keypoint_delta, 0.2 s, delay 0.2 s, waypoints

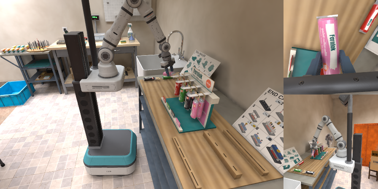R 228 491 1165, 27 96 -1, 79 -22 57, 36. Base. Camera 1491, 0 51 86, 100 1 0

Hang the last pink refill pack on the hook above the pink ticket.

R440452431560483487535477498 B501500500
